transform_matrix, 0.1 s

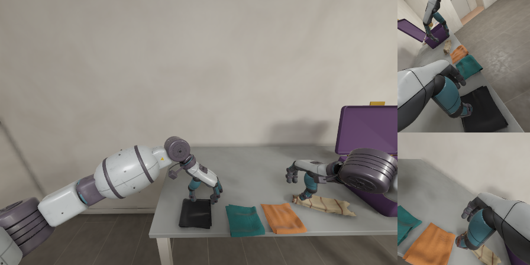R 670 -390 958, 15 0 -99, 99 0 15, 55, tips 21 20 153, 30 96 154, 6 96 155. L 674 -20 894, 1 7 -100, 0 100 7, 58, tips 22 -19 153, 30 -97 155, 6 -97 155. Base. Head 0 24. Camera 239 0 1389, 91 0 -41, 0 -100 0
right matrix: -0.004 0.989 0.145 0.670 1.000 0.003 0.003 -0.390 0.002 0.145 -0.989 0.958; gripper: 0.055; thumb: 0.021 0.020 0.153; index: 0.030 0.096 0.154; middle: 0.006 0.096 0.155
left matrix: -1.000 -0.002 0.012 0.674 -0.002 0.998 0.069 -0.020 -0.012 0.069 -0.998 0.894; gripper: 0.058; thumb: 0.022 -0.019 0.153; index: 0.030 -0.097 0.155; middle: 0.006 -0.097 0.155
base: 0.000 0.000 0.000
head: 0.000 0.420

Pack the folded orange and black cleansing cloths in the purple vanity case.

right matrix: -0.003 0.990 0.144 0.670 1.000 0.003 0.001 -0.391 0.001 0.144 -0.990 0.958; gripper: 0.056
left matrix: -1.000 -0.002 0.003 0.675 -0.002 1.000 0.008 -0.010 -0.003 0.008 -1.000 0.893
